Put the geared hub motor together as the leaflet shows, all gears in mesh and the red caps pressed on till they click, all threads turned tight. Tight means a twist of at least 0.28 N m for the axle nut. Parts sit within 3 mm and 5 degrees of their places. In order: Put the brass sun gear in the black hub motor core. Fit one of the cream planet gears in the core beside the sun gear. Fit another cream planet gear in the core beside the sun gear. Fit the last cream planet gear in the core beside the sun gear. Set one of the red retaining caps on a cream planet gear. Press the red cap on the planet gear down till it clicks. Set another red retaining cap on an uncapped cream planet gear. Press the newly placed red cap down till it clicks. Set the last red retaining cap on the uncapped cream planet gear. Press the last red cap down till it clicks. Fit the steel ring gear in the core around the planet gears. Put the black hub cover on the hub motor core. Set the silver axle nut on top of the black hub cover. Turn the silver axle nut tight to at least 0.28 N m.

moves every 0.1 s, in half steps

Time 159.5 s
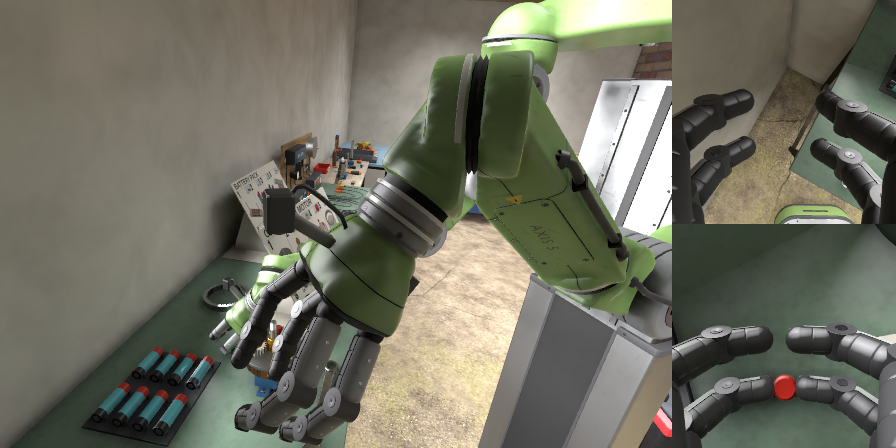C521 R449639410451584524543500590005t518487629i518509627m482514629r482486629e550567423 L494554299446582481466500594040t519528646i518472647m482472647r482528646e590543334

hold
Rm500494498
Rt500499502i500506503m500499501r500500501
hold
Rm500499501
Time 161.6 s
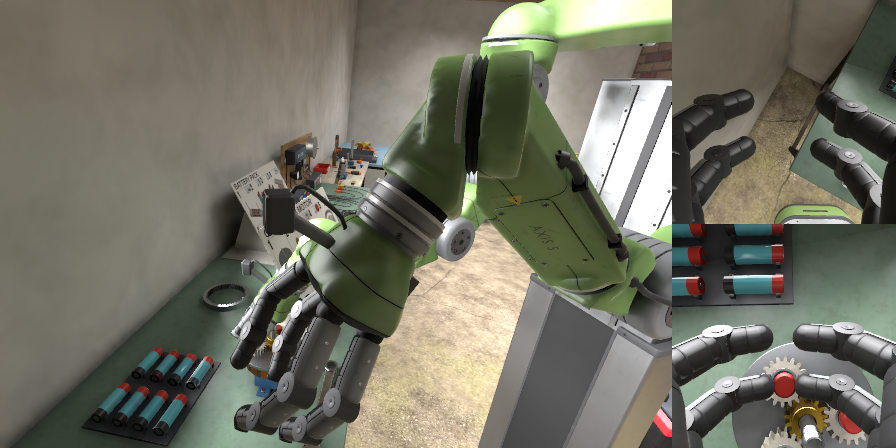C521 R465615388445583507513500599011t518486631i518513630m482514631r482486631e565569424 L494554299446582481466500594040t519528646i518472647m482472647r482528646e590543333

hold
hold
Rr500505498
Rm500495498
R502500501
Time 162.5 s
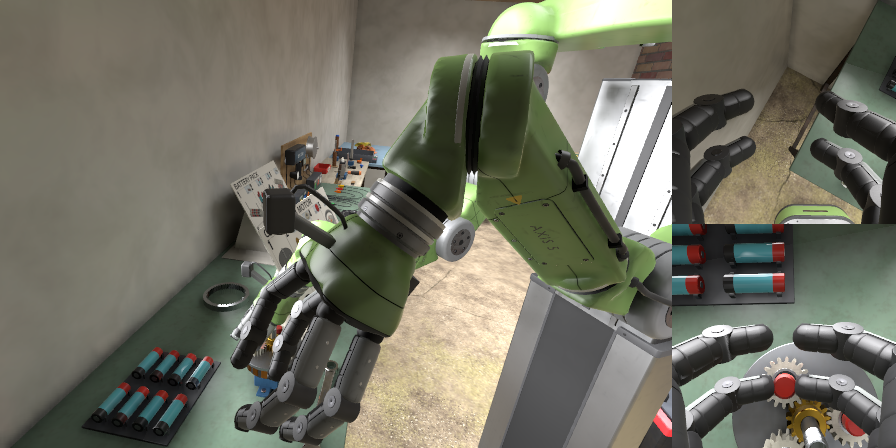C521 R465616387445583507513500599011t518486631i518513630m482514630r482486630e565569424 L494554299446582481466500594040t519528646i518472647m482472647r482528646e590543334

R502508501
R502508501
R502508501m500495499
R502508501r500506499
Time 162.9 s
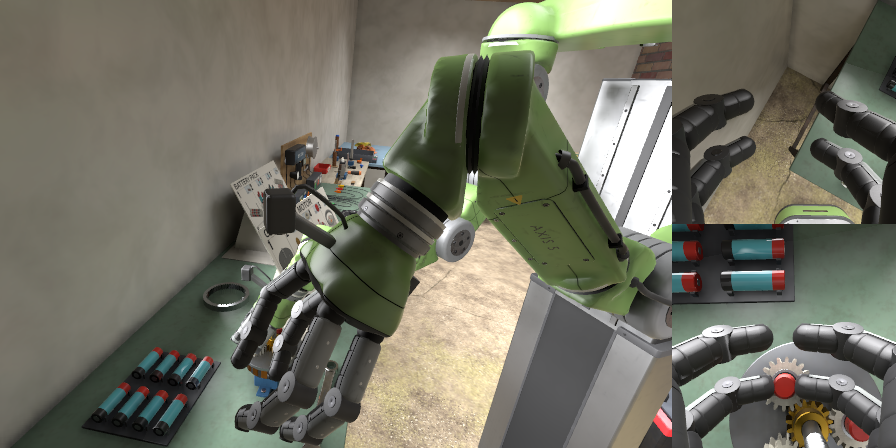C521 R465618387445583507513500599011t518486631i518513630m482514631r482486630e565570424 L494554299446582481466500594040t519528646i518472647m482472647r482528646e590543334

hold
Rm500494498
hold
hold
Rt500495500i500506500m500500498r500499498
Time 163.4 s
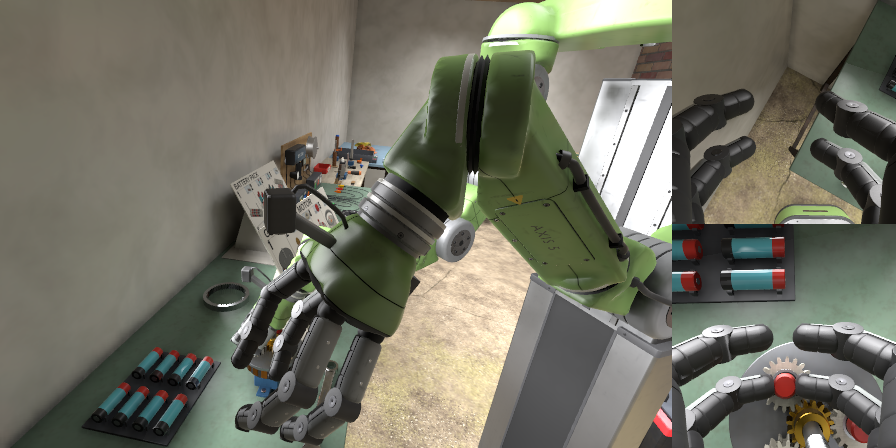C521 R465619387445583507513500599011t518486631i518514630m482514631r482486631e565570424 L494554299446582481466500594040t519528646i518472647m482472647r482528646e590543333

Rt500492500i500508500m500504498r500495498
Rm500506498r500494498
Rm500506499r500494499
Rm500504501r500496501
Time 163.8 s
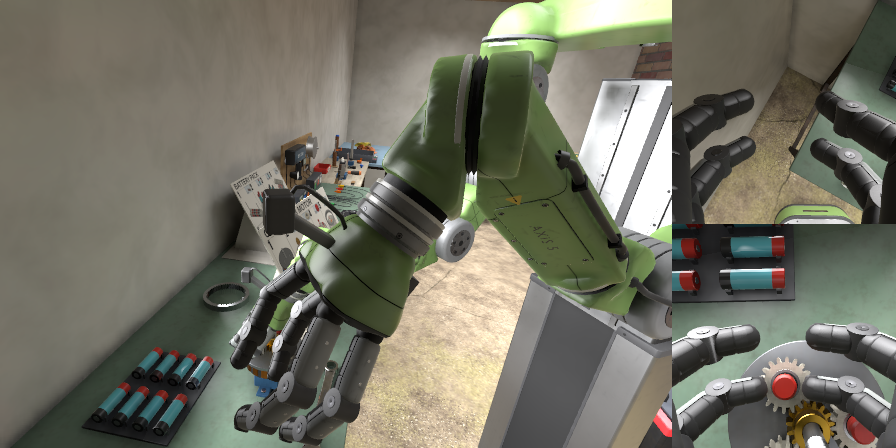C521 R465619387445583507513500599026t518479631i518521630m482520629r482480629e565570424 L494554299446582481466500594040t519528646i518472647m482472647r482528646e590543334

hold
R502492501
R502484501m500501501
R504478508
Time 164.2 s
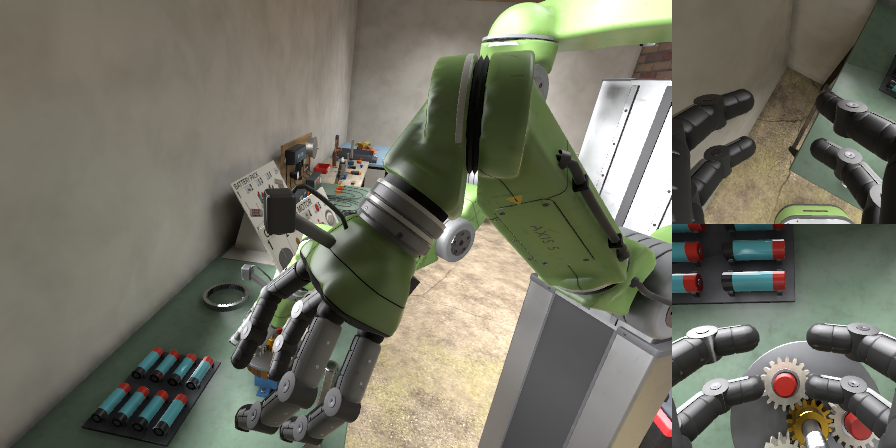C521 R465617387445583507513501599027t518478631i518521630m482521630r482479630e565570424 L494554299446582481466500594040t519528646i518472647m482472647r482528646e590543334

R506480519
R505488527
R505494527
R503498520
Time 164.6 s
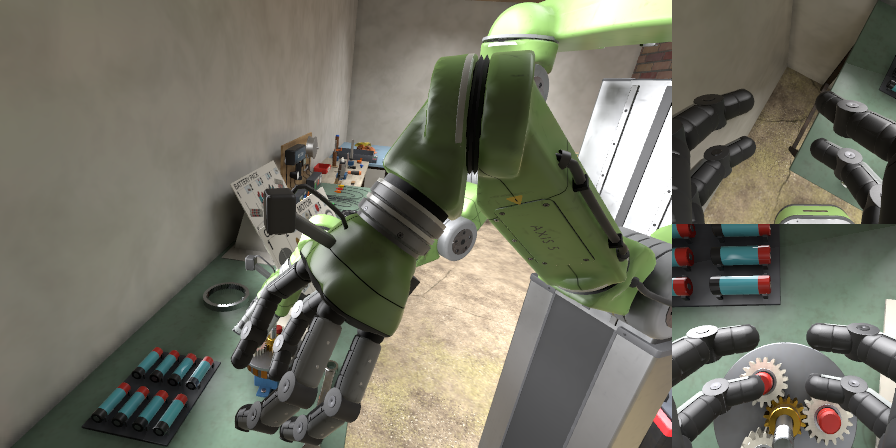C521 R466615392445583507513501599027t518478631i518521630m482521631r482479630e567570426 L494554299446582481466500594040t519528646i518472647m482472647r482528646e590543334

hold
hold
hold
R502502501
